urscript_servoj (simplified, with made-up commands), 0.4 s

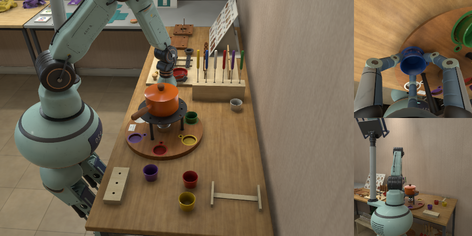R joints -33 35 118 -18 27 139, 344 215 51, -1 -10 -100, 0 -100 10, 46, tips 0 -31 146, 27 16 146, -27 15 146. Torso joints 298. Base. Camera 518 -928 882, -9 78 -62, 100 9 -3
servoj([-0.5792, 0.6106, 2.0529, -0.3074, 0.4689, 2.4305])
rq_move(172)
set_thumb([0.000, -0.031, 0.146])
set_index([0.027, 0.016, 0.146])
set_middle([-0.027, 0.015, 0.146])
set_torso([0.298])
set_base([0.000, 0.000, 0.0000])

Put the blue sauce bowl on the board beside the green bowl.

servoj([-0.5787, 0.6272, 2.0499, -0.3167, 0.4563, 2.4403])
rq_move(198)
set_thumb([0.000, -0.023, 0.144])
set_index([0.017, 0.009, 0.143])
set_middle([-0.017, 0.009, 0.143])
